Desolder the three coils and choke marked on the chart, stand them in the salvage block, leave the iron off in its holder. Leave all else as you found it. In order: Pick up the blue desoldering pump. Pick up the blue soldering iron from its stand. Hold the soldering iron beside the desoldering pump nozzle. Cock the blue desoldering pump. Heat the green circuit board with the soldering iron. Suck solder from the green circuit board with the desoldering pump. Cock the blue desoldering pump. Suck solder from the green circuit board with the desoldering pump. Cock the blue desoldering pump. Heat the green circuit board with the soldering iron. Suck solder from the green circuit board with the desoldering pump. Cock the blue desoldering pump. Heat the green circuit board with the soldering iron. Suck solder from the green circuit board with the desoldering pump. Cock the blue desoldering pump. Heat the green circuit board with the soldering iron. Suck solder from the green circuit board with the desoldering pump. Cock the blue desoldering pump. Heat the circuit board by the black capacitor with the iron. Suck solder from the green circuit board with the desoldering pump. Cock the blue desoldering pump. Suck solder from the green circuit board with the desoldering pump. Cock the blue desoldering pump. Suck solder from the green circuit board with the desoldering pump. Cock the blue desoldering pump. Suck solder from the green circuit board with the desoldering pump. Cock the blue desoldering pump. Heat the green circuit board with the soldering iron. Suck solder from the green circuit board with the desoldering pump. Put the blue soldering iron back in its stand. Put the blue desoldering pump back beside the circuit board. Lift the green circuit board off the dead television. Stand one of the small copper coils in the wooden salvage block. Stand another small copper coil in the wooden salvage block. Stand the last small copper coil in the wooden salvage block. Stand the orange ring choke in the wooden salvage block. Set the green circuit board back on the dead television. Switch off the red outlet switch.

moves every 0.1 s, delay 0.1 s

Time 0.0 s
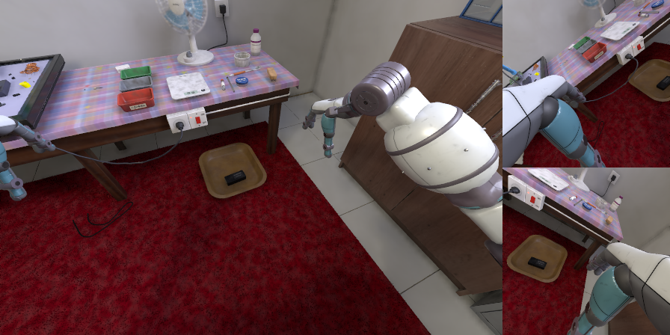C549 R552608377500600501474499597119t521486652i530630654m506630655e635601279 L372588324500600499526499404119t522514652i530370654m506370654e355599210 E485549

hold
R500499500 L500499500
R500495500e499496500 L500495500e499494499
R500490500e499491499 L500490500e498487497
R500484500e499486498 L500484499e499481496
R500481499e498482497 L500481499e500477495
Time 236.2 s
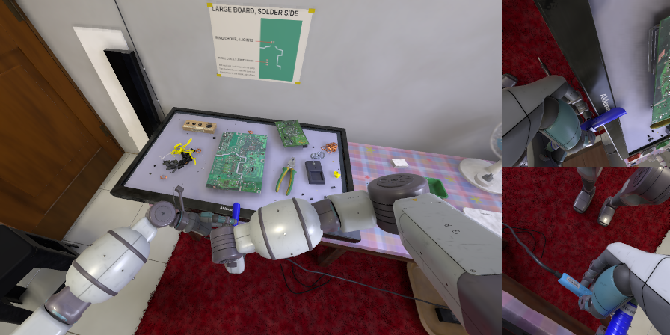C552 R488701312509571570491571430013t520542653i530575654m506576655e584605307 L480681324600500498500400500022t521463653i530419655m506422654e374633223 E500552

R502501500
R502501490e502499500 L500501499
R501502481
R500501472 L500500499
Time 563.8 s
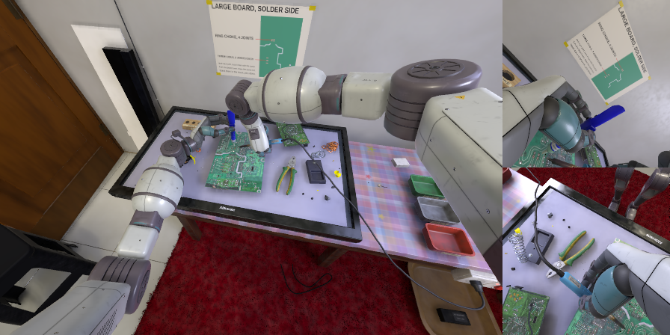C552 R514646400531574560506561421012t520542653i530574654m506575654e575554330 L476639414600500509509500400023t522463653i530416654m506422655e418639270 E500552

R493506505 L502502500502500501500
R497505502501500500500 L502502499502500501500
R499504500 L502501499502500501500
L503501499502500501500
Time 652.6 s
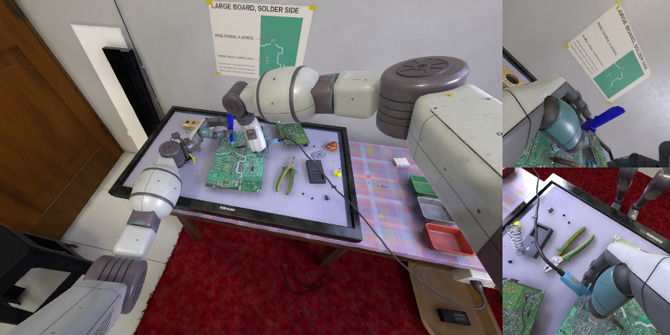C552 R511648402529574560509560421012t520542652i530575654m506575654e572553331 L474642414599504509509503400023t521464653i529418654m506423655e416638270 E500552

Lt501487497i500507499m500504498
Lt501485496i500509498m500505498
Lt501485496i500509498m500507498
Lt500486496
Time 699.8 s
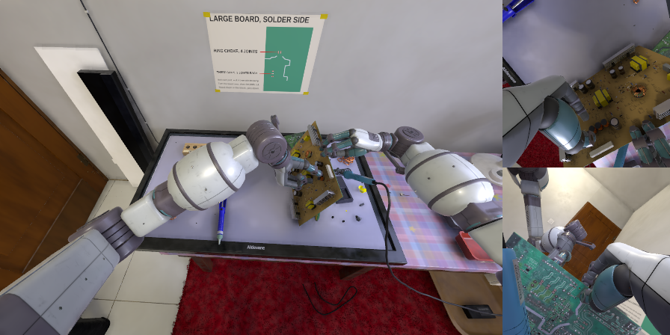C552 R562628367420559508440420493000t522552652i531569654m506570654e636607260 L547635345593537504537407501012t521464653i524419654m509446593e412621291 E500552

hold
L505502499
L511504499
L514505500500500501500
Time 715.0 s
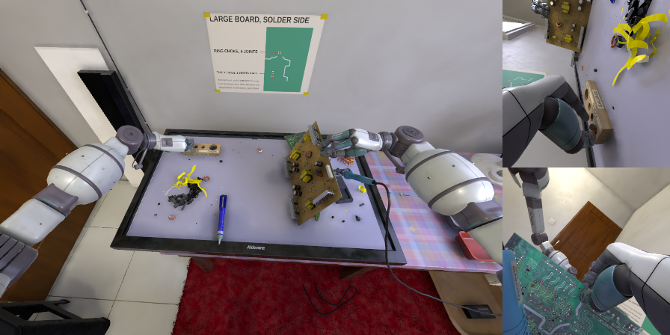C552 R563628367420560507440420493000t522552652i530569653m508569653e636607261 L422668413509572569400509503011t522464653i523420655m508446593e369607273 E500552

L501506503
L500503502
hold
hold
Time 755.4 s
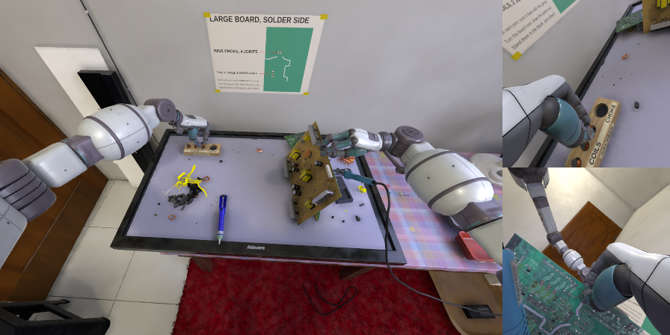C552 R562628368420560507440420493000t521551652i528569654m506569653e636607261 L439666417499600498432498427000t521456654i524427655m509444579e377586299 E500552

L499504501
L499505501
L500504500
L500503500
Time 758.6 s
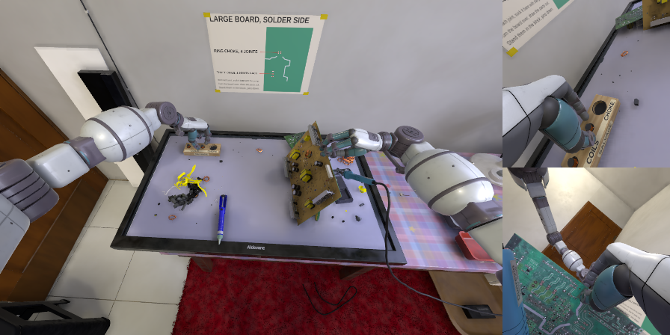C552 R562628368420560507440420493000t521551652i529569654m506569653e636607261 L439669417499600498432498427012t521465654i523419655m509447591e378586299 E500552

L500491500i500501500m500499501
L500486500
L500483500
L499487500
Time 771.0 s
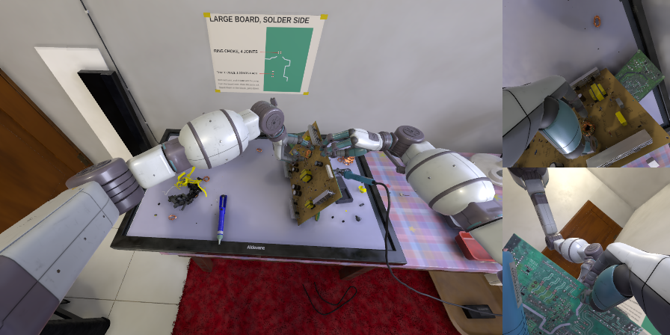C552 R563628368421560507439421494000t521551652i529568653m506569653e636606260 L548644379592538504538408500027t521474653i522410655m508446593e416598312 E500552

Lt500494500i500505500
L501500499t500494500i500505500
Lt500496500i501505500
Lt500496500i501505500
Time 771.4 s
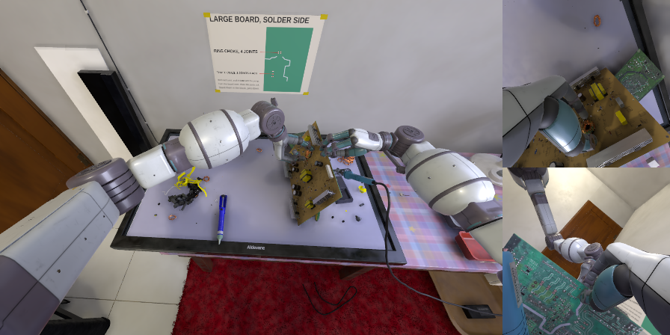C552 R563628368421560507439421494000t521551652i529568653m506569653e636606260 L549644379592538504539408500018t522469653i523414655m508446593e416599312 E500552

Li500505500
Lt500501500i500505500
Lt499500500i500501500
Lt500495499i500503499m500500499
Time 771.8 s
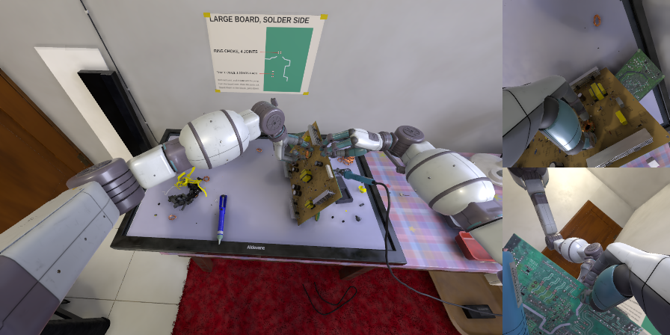C552 R563628368421560507439421494000t521551652i529568653m506569653e636606260 L549644379592538504539408500015t522468653i523419655m508446593e416599312 E500552

Lt501491498i501506498m500500496
Lt501487497i501511497
Lt501487497i502512497m500500496
L499499500t501487497m500500496
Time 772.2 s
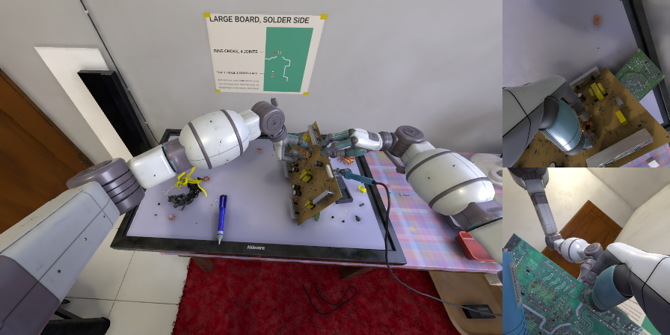C552 R563628368421560507439421494000t521551652i529568653m506569653e636606260 L549644379592538504538408500013t522466653i523420655m508445590e416599312 E500552

L498498500m500500496
L497498500m500500496
Lm500500496
hold
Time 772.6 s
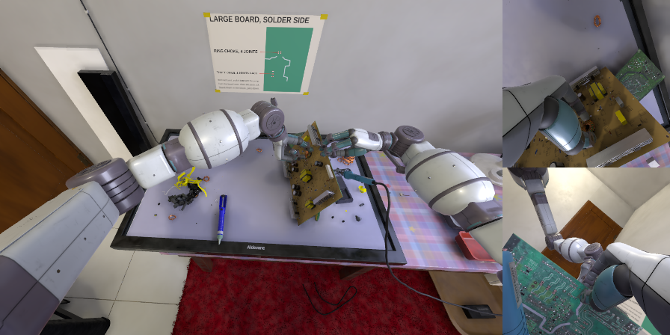C552 R562628368421560507439421494000t521551652i529568653m506570653e636606260 L548643379592539504539408500013t522466653i524420655m508445585e416598312 E500552

L500499499m500500496
hold
hold
L498499499m500499498
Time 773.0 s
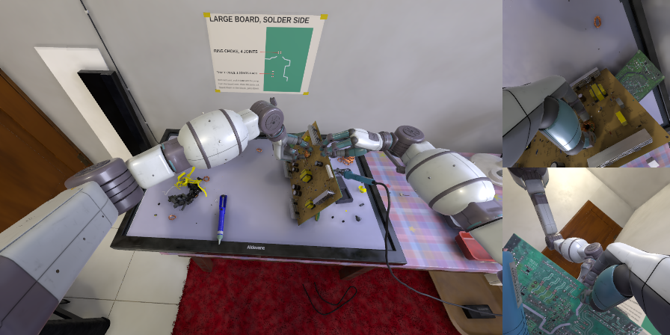C552 R563628368421560507439421494000t521551652i529568653m506569653e636606260 L548643379592538504539408500013t522466653i524420655m508445580e415598311 E500552

L495498499
L489495499e490495500
L484493499
L481491500
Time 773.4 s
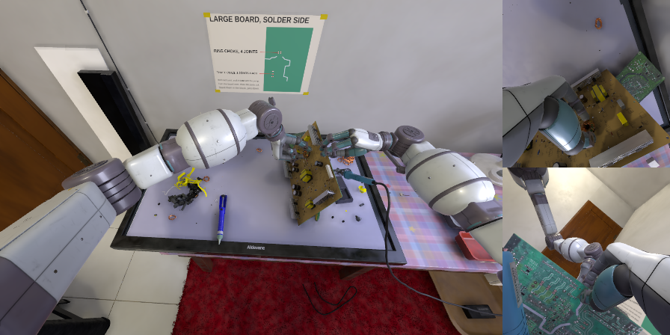C552 R563628367421560507439421494000t521551652i529568653m506569653e636606260 L545642379592539504539408500013t522466653i524420655m508444578e411597311 E500552

L482493499
L488495499
L495498499
hold
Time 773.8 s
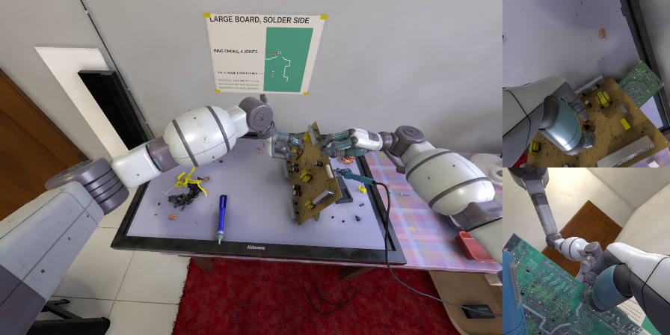C552 R563628368421560507439421494000t521551652i529568653m506569653e636606260 L539640379592538504538408500013t522466653i524420655m508444578e407597310 E500552

hold
L488495499
L478491499501501500500
L477493503505506500500
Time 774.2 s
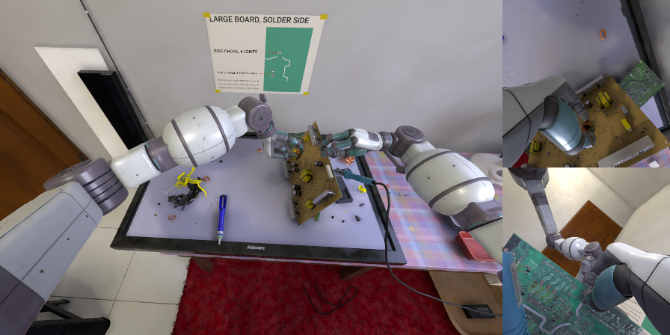C552 R562628367421560507439421494000t521551652i529568653m506569653e636606260 L536639378592539504539408500013t522466653i524420655m508444578e403596309 E500552

L486499506509512500500e489493500
L490504509511516501500
L490505509512516501500
R500499500 L488504509513516501500
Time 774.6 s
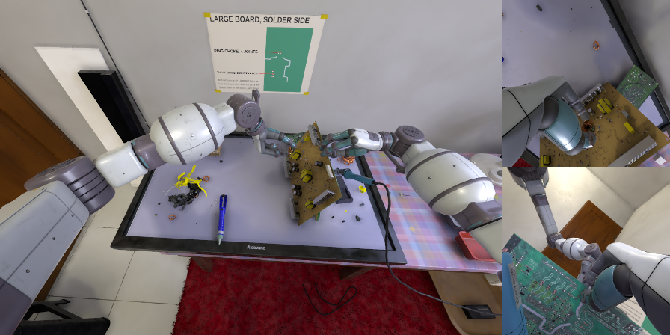C552 R563628367421560507439421494000t521551652i529568653m506569653e636606260 L530638381592540493538409483013t522466653i524420655m508444578e400593309 E500552

L487504508513515501500
L486504509512515502500
L486505508512515502500
L486504509513515502500
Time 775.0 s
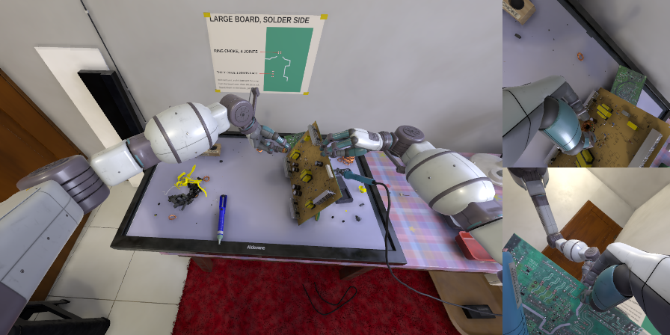C552 R563628368421560507439421494000t521551652i529568653m506570653e636606261 L526640383589543482534414462013t521466653i524420655m508444578e398593308 E500552

L485505508513515502500
L484504509513515502500e492493500
L483505508512515502500
L482505509512515503500
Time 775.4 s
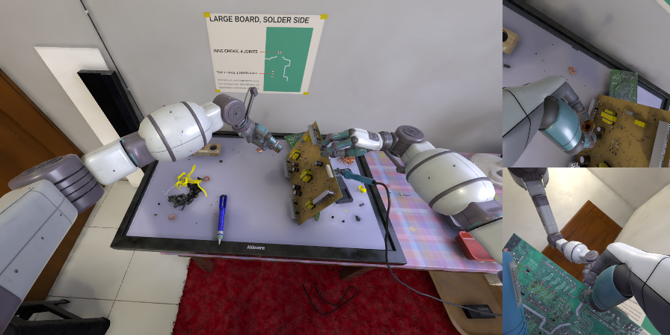C552 R563628368421560507439421494000t521551652i529568653m506570653e636606261 L519643387581551471525425439013t521466653i524420655m508444578e395590308 E500552

L482506508512515503500
L481505509513514503500
L480506509513514503500
L479506509513514504500
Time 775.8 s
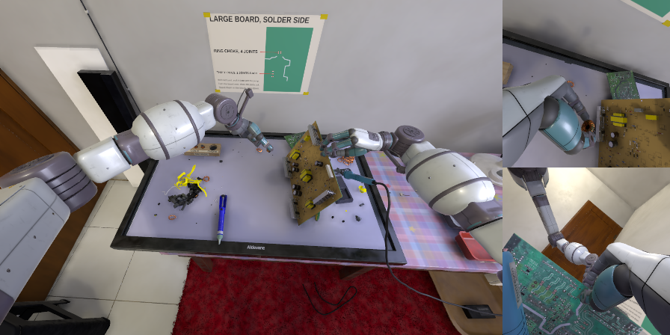C552 R563628368421560507439421494000t521551652i529568653m506570653e636606260 L511645390572559464513438423013t521466653i524420655m508444578e392589307 E500552

L479505509513515504500
L479505510513514504500
L478505510513514504500e492493499
L477506510512514505500
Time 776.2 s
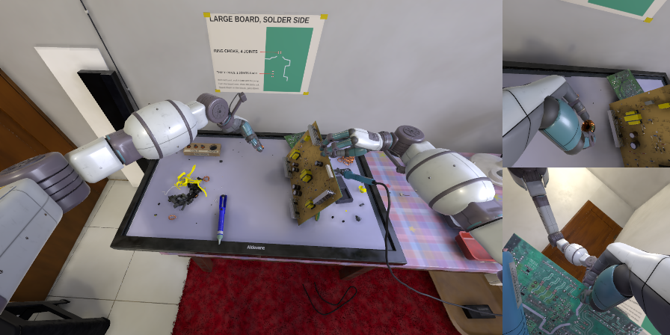C552 R563628368421560507439421494000t521551652i529568653m506570653e636606261 L502648394560570462499453412013t521466653i524420655m508444578e389588306 E500552

L476505511512514505500t502487497
L476506511512514506500
L475505511513514506500
L475504511513515506500
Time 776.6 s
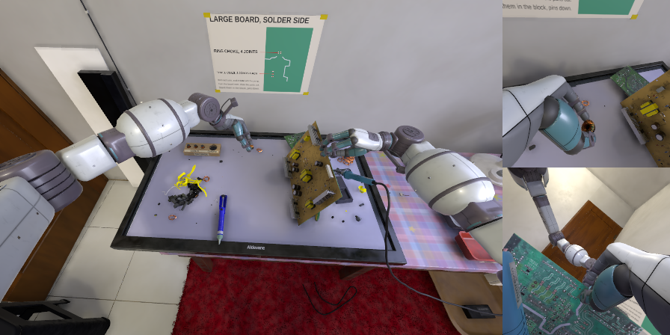C552 R563628368421560507439421494000t521551652i529568653m506570653e636606261 L492651398547581464483468407013t522466653i524420655m508444578e387586306 E500552

L473505511512514506500
L473504512512514506500
L473504512513514507500e492494498
L472504512513514507500e492493499
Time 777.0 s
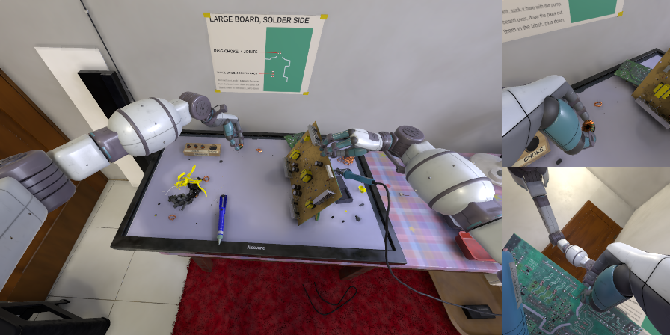C552 R563628368421560507439421494000t521551652i529568653m506570653e636606261 L480654403533590470466482408013t522466653i524420655m508444578e384584305 E500552

L472504512512513507500
L471503512512513508500
L470502513512513508500
L470502514512514508500
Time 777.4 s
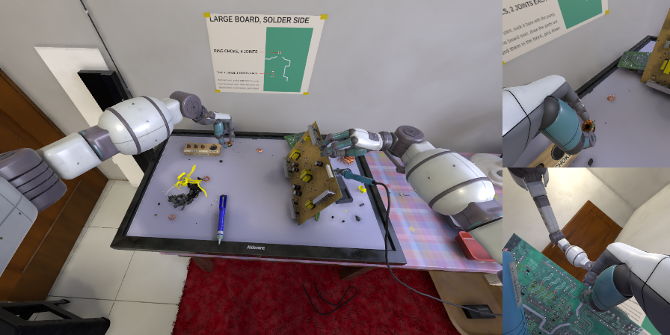C552 R563628368421560507439421494000t521551652i529568653m506570653e636606261 L468655408518597482451493413013t522466653i524420655m508444578e381583303 E500552

L470502513512514509500
L471503513512513509500
L473505512511512509500e494495498
L481511508507508506500
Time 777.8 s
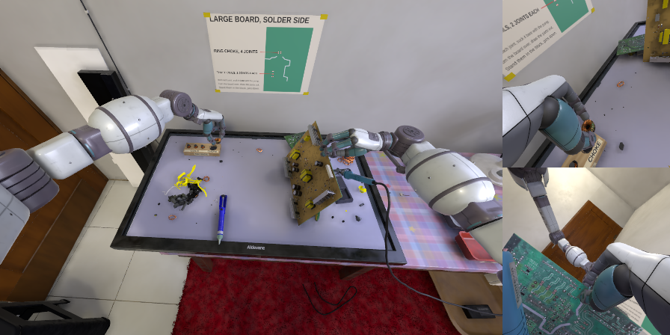C552 R563628368421560507439421494000t521551652i529568653m506570653e636606261 L456657415504600496435499424013t522466653i524420655m508444578e378582302 E500552

L491516504
L497522501
L500522500
L500515500
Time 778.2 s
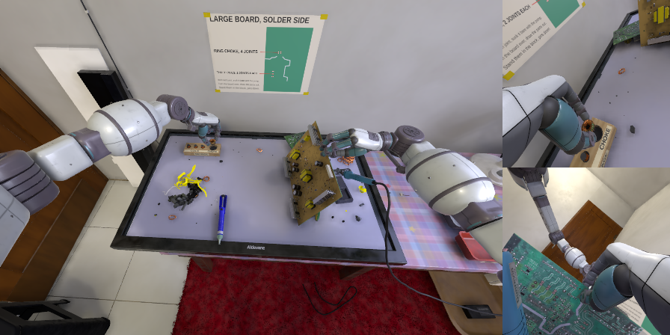C552 R563628368421560507439421494000t521551652i529568653m506570653e636606261 L452664416500600500432500427013t522466653i524420655m508444578e380584302 E500552

hold
hold
hold
hold
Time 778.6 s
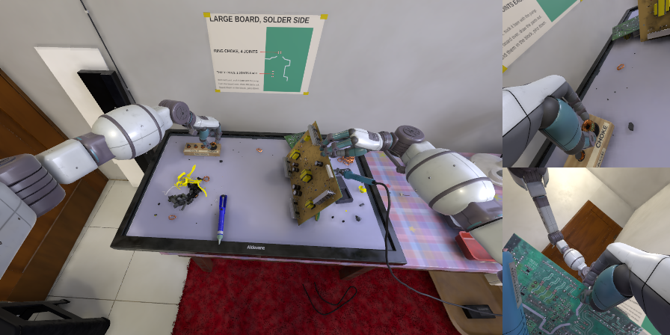C552 R563628368421560507439421494000t521551652i529568653m506570653e636606261 L452666416500600500432500427013t522466653i524420655m508444578e381585302 E500552

L499502500
L499505500
L499507500
L500506500
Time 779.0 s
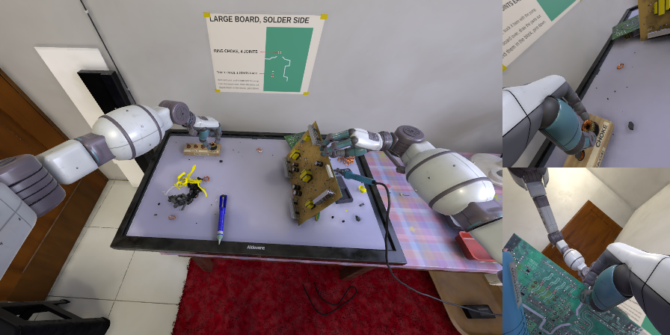C552 R563628368421560507439421494000t521551652i529568653m506570653e636606261 L452668416500600500432500427013t522466653i524420655m508444578e381586302 E500552

hold
hold
hold
L499500500
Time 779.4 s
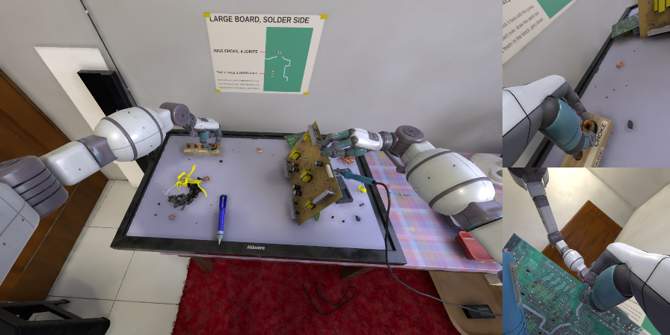C552 R563628368421560507439421494000t521551652i529568653m506570653e636606261 L452669416500600500432500427013t522466653i524420655m508444578e382586302 E500552

L499501500
hold
hold
hold
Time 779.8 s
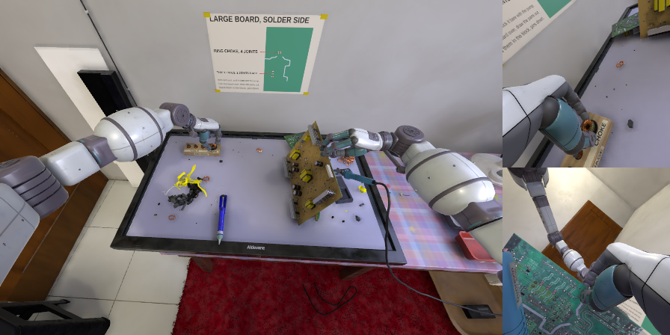C552 R563628368421560507439421494000t521551652i529568653m506570653e636606261 L451669417500600500432500427013t522466653i524420655m508444578e382587302 E500552

Rt501522491m501490495 Lt501494499i500506499
Lt501500500i500501500
Lt500501500i500499500
hold
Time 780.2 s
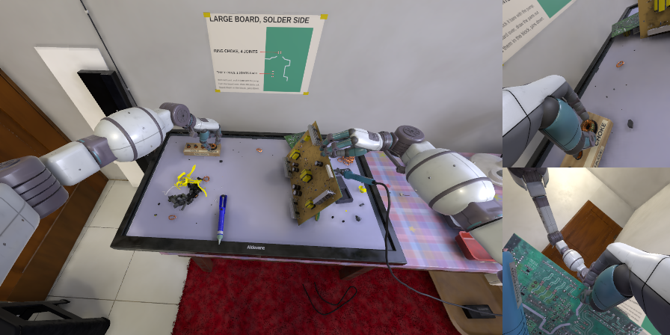C552 R563628368421560507439421494000t521551652i529568653m506570653e636606261 L452669417500600500432500427014t522466653i523419655m508444578e382587302 E500552

Lt499501500i500499500
Lt500501500
Lt500505500i500495500m500500501
Lt500506500i499493500m500501507
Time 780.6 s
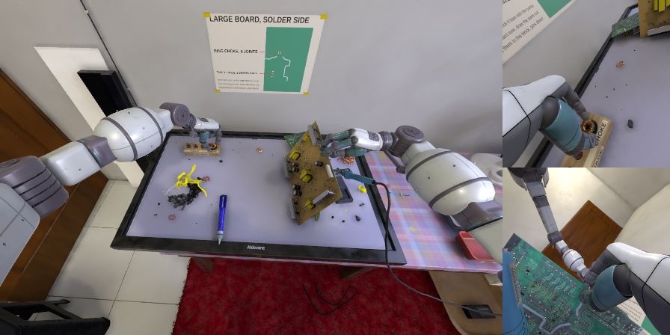C552 R563628368421560507439421494000t521551652i529568653m506570653e636606260 L451669417500600500432500427017t522468653i523417655m508444578e382587302 E500552

hold
Lm500500507
Lm500500507
Lm500500506
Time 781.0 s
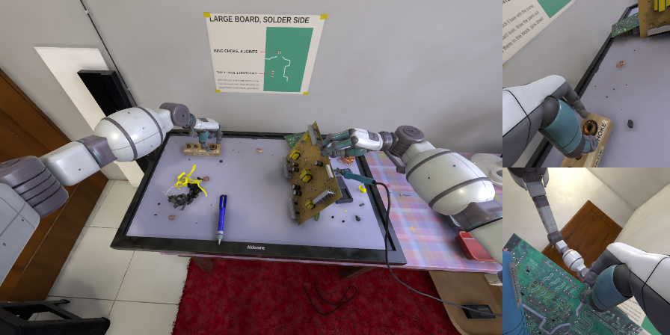C552 R563628368421560507439421494000t521551652i529568653m506570653e636606260 L451669417500600500432500427025t522473653i522411655m508445586e382587302 E500552

Lm500501504
Lm500500502
Lm500500502
hold
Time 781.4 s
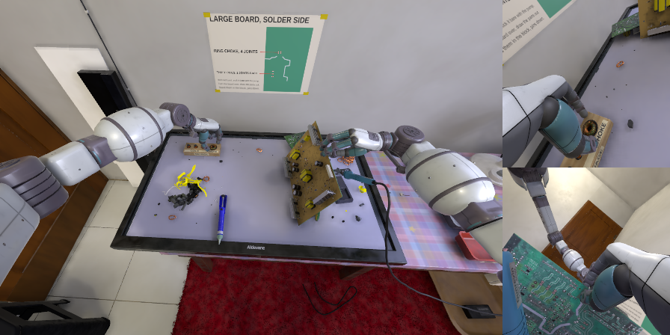C552 R563628368421560507439421494000t521551652i529568653m506570653e636606260 L451669417500600500432500427025t522474653i522410655m508446592e382587302 E500552

L500497499
L500492499
L500486500
L500480500e494489501
